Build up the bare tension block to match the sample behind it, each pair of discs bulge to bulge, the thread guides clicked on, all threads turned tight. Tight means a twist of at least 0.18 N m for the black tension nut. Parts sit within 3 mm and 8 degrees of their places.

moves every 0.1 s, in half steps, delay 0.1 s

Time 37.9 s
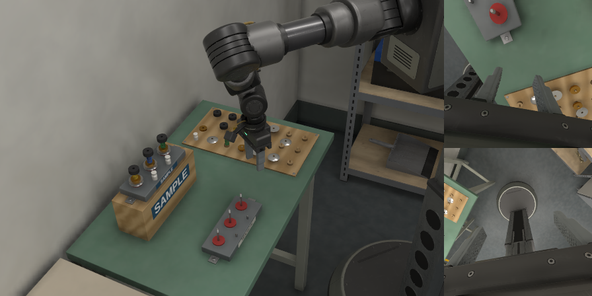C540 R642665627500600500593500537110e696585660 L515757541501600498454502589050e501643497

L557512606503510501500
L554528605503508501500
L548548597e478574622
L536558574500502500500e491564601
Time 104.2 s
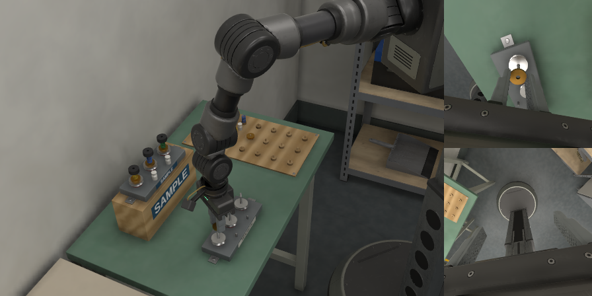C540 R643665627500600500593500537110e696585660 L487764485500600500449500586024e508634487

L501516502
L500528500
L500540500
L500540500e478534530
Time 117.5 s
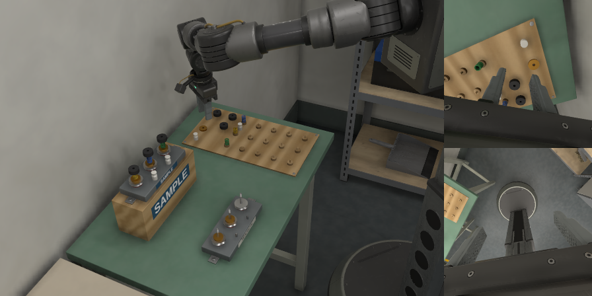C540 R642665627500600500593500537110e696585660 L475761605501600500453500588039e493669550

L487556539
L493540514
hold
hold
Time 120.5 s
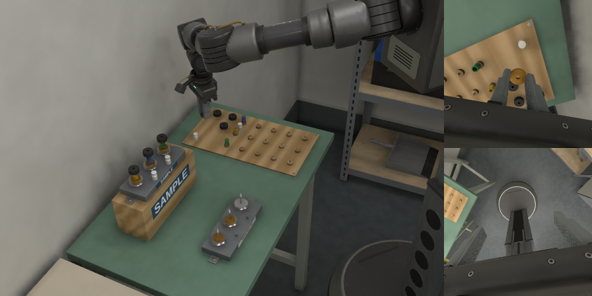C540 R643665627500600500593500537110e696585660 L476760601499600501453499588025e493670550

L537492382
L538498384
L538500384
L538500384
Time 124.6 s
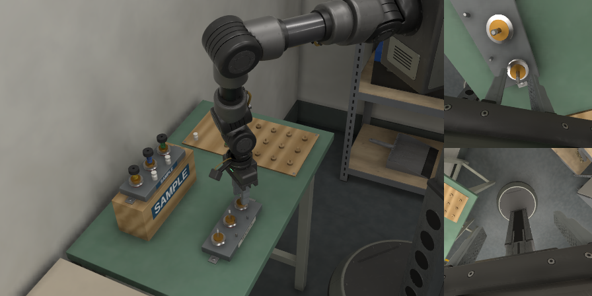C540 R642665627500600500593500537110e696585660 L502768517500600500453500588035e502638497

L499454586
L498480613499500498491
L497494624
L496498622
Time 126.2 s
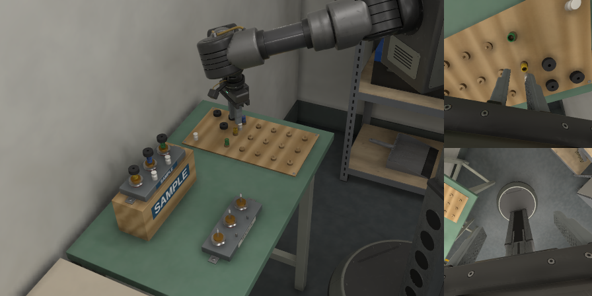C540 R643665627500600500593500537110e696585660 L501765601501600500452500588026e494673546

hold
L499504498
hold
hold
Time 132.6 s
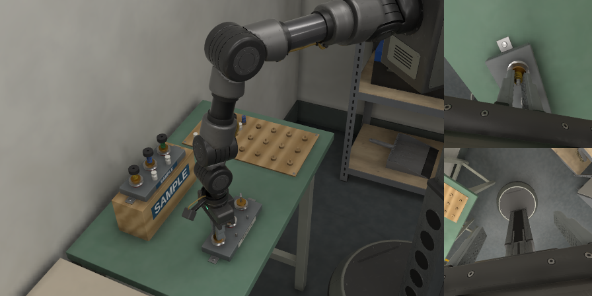C540 R643665627500600500593500537110e696585660 L487772485500600500452500587020e502641495

hold
L500488500
L500470500
L502448510
L507432530
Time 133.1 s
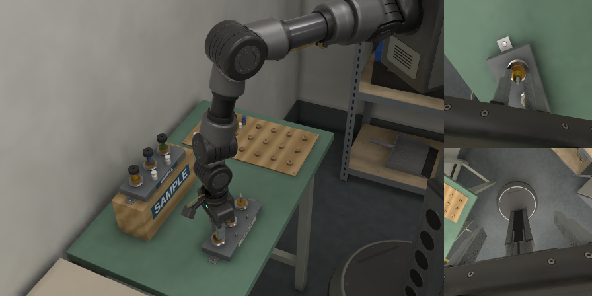C540 R642665627500600500593500537110e696585660 L486769485500600500452500587021e503639494

L512436560
L515460592
L518484613499500498505
L519496619
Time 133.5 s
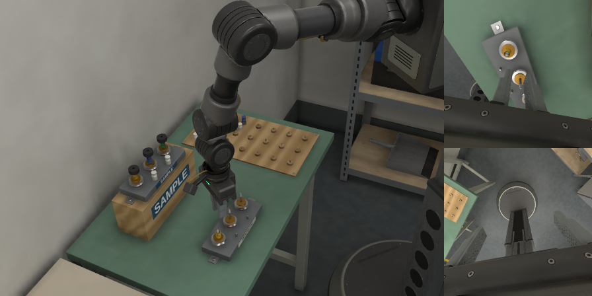C540 R643665627500600500593500537110e696585660 L488758496500600500452500587021e507628491

L519500619
L520500616
L522498615
L522498617
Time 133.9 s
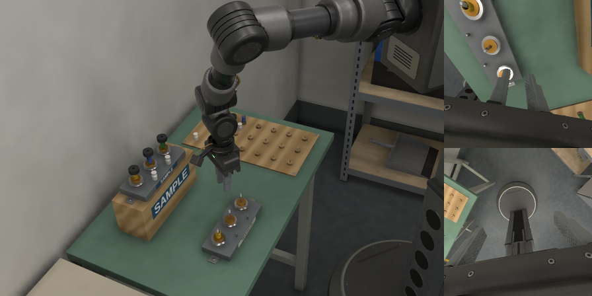C540 R642665627500600500593500537110e696585660 L492757519500600500451501587026e504631495

L521500618
L518502617
L518502617
L520500616
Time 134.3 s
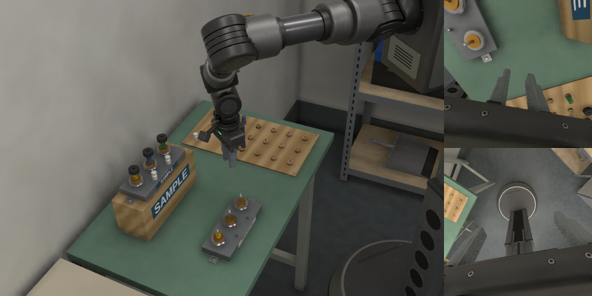C540 R643665627500600500593500537110e696585660 L495757540500600500451500587026e499641502

L522500615
L521500618501498502500
L521500618
L520500616
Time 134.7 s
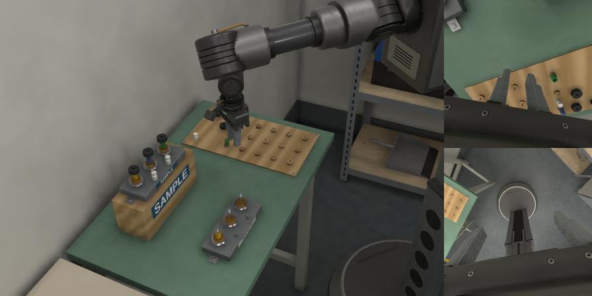C540 R642665627500600500593500537110e696585660 L499757566500600500451500587026e494655515

L521500618e492556604
L521502618e497546609
L521506618500500500500e502534616
L521514614e506520616
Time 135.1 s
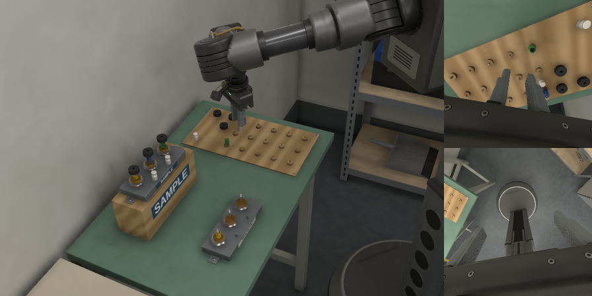C540 R642665627500600500593500537110e696585660 L503757590500600500451500587026e492667535

L518528608e512510613
L516546598e519518605
L512556576
L508554542
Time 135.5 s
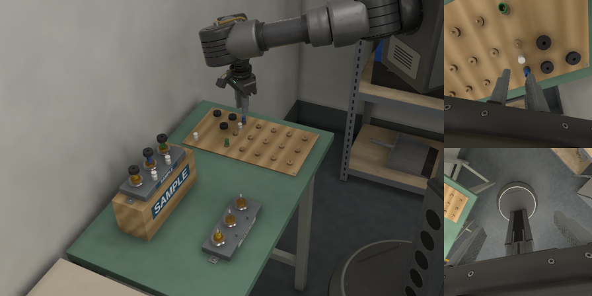C540 R643665627500600500593500537110e696585660 L507763612500600500451500587026e495671558

L503540516
L501522502
hold
hold
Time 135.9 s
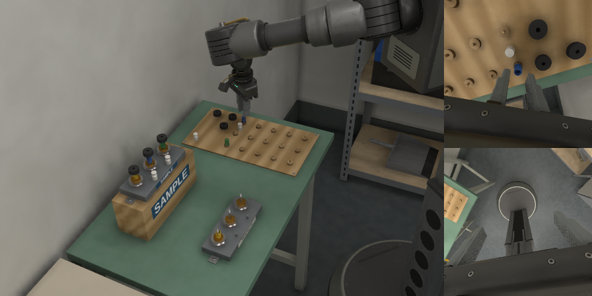C540 R642665627500600500593500537110e696585660 L508771618500600500451500587026e497676564

hold
L500514500
L500528500
L501532497
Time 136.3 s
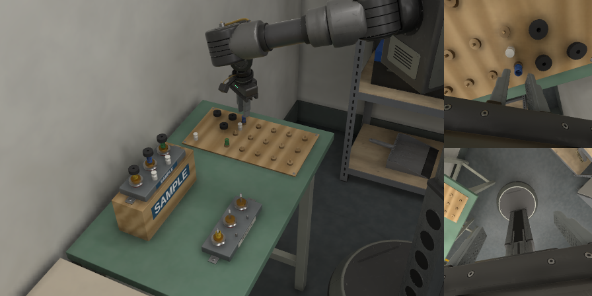C540 R643665627500600500593500537110e696585660 L508772618500600500451500587026e497676564

L502526499
hold
L500504500
hold
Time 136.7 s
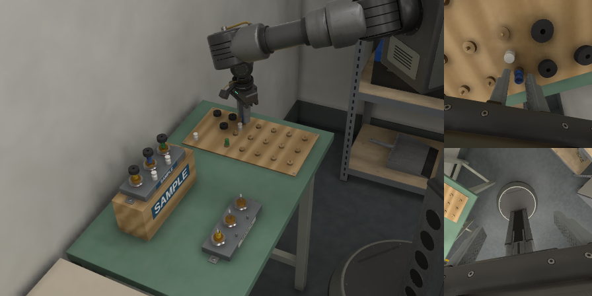C540 R642665627500600500593500537110e696585660 L508777617500600500451500587026e499679565

L500500500500500500484
hold
hold
hold
hold
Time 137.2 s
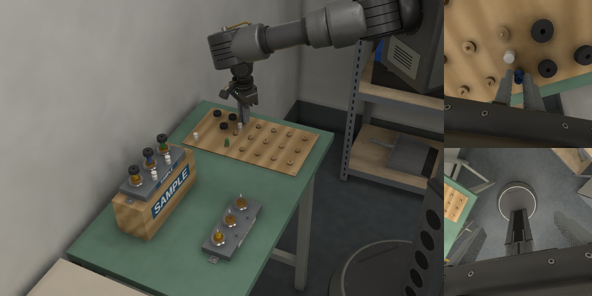C540 R642665627500600500593500537110e696585660 L508777617500600500451500587013e499679565

hold
L500500500500500500497
L500500500500500500497
L502500499500500500497
L502500499500500500506
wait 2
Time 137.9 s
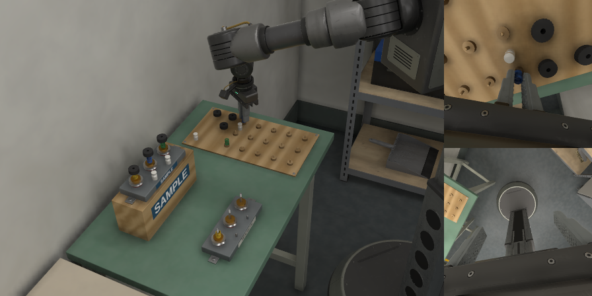C540 R642665627500600500593500537110e696585660 L508777617500600500451500587013e499679565

hold
L500478500
L498454496
L498422486
L498408466
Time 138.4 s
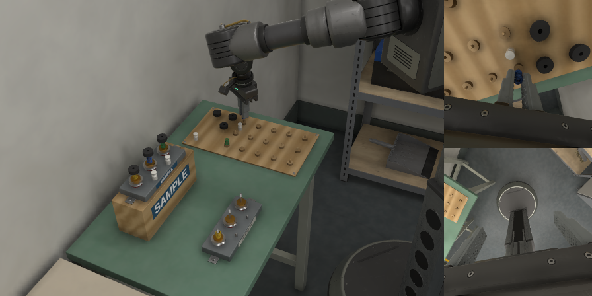C540 R642665627500600500593500537110e696585660 L508773617500600500451500587013e498677564

L492416433
L489440404
L487464383
L487482379
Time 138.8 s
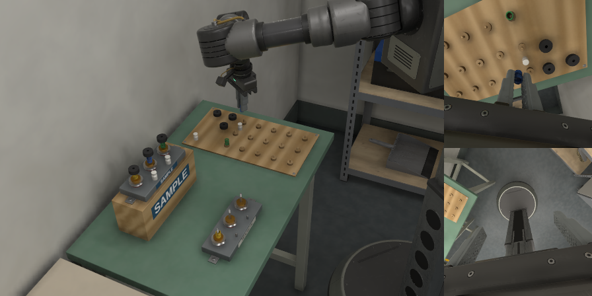C540 R643665627500600500593500537110e696585660 L506757606500600500451499587013e493668551

L486494377
L487498379
L487500379
L486500377
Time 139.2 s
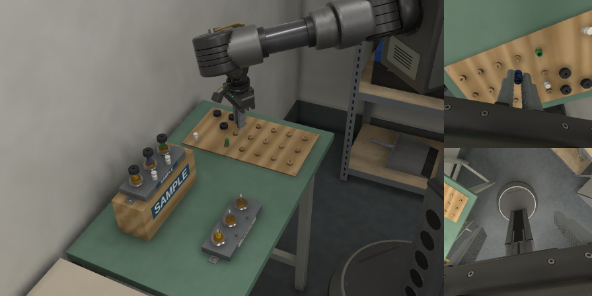C540 R642665627500600500593500537110e696585660 L503755578500600500451500587013e492660528

L486500377
L485500379
L485500379
L486500377e536442415
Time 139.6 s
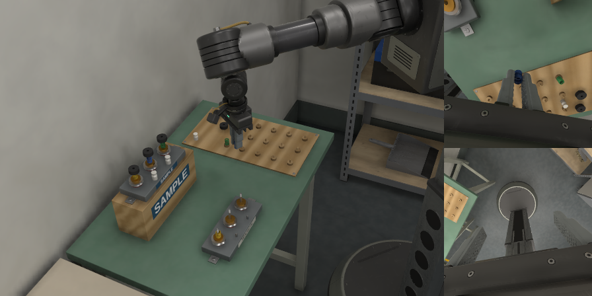C540 R642665627500600500593500537110e696585660 L500755554500600500451500587013e496649508

L487498379
L485500379
L486502377
L485502379
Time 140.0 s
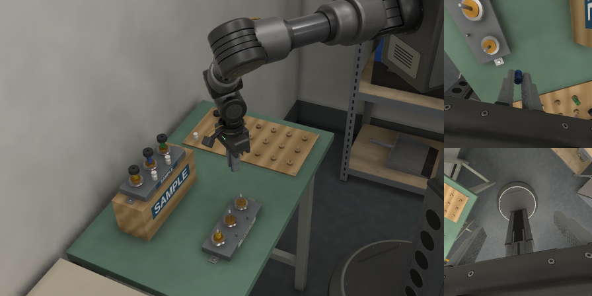C540 R643665627500600500593500537110e696585660 L498755529500600500451500587013e504638493

L486506381
L487510385
L490516410e519492478
L493520442
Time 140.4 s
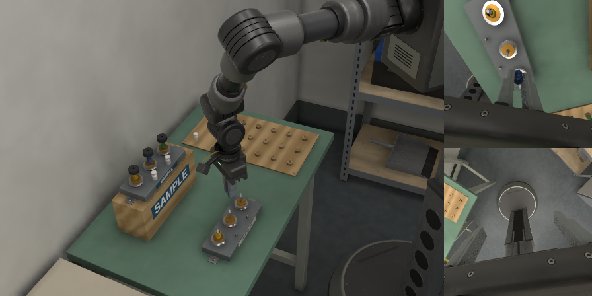C540 R643665627500600500593500537110e696585660 L495757506500600500451500587013e510631485

L496516471
hold
hold
hold
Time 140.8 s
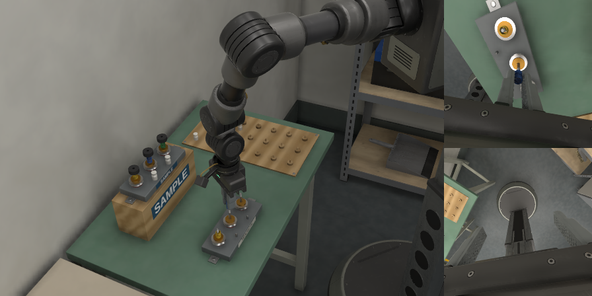C540 R642665627500600500593500537110e696585660 L494760500500600500451500587013e511631484

hold
L503506501
L502518504
L501534502
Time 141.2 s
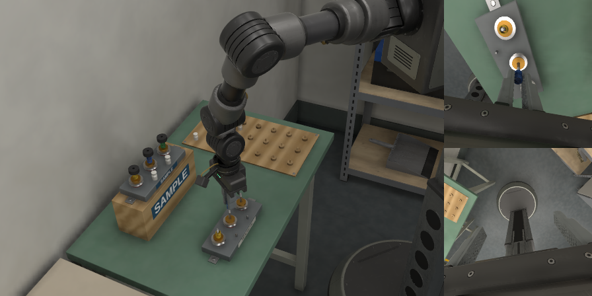C540 R643665627500600500593500537110e696585660 L495760501500600500451500587013e511632484

L500544500
L500544500
L500536500
L500520500
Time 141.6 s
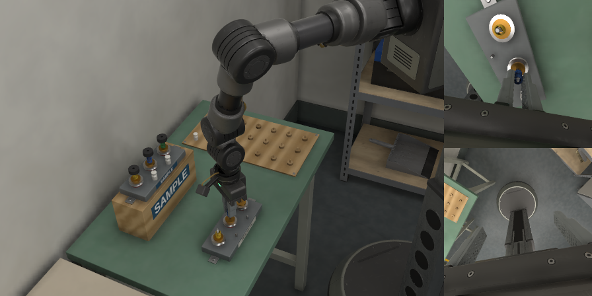C540 R642665627500600500593500537110e696585660 L495768501500600500451500587013e507638488

hold
hold
hold
hold
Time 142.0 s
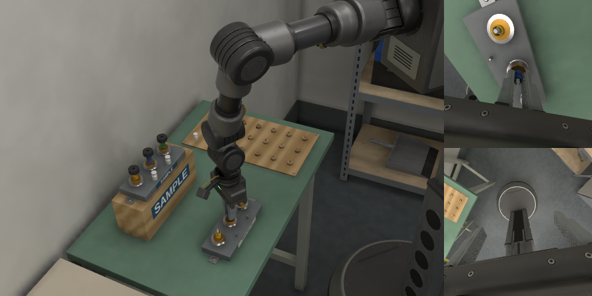C540 R643665627500600500593500537110e696585660 L495770501500600500451500587013e506640490

L500500500500500500510
L502500499500500500508
hold
hold
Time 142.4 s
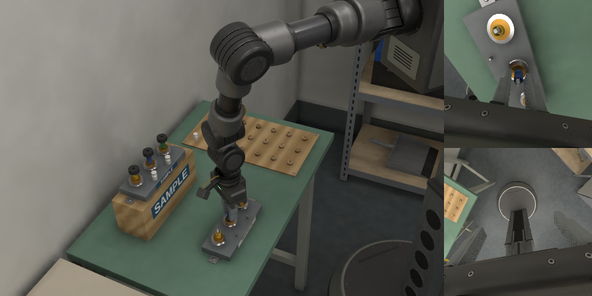C540 R642665627500600500593500537110e696585660 L495770501500600500451500587021e506640490

L500488500
L500470500
L499450513
L500438539
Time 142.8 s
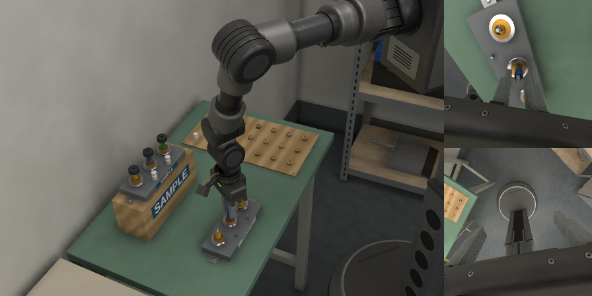C540 R642665627500600500593500537110e696585660 L495767501500600500451500587021e507638488

L501446570
L500466597500498500500e492506510
L499486615500498500505e476528529
L496496622e469540538
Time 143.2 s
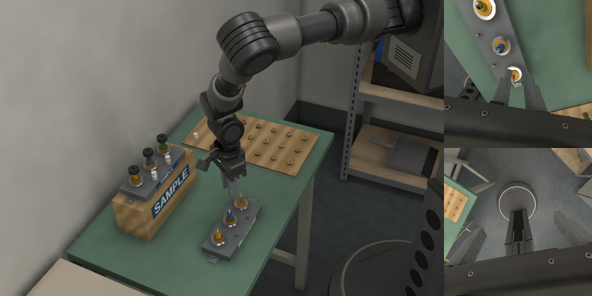C540 R643665627500600500593500537110e696585660 L495757516500600500450500587021e509633487

L499500619e464546551
L499500619
L501498618
L499500619
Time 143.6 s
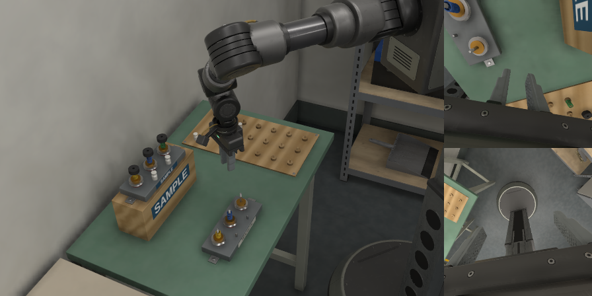C540 R642665627500600500593500537110e696585660 L494757537500600500450500587026e502641496

L498502617500498500500
L499504619
L498508617
L501514618
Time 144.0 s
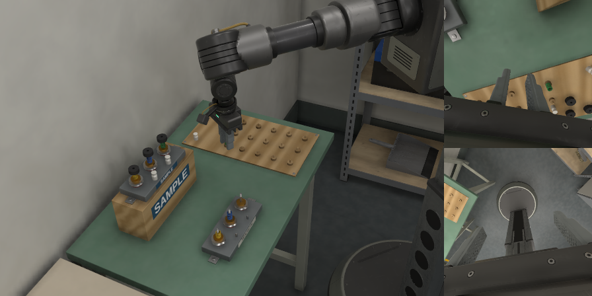C540 R642665627500600500593500537110e696585660 L493757563500600500449500586026e495652510

L499528610e484548601
L501546598
L500554577
L502556543
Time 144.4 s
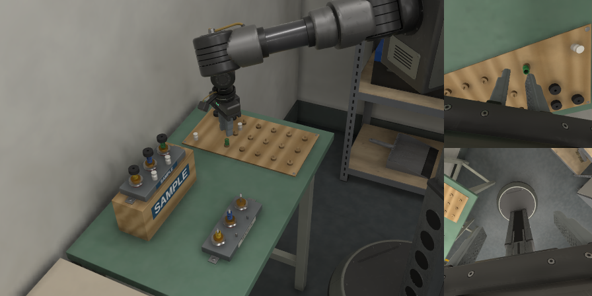C540 R643665627500600500593500537110e696585660 L493764585500600500449500586026e492662530

L499540518
L499520503
hold
hold
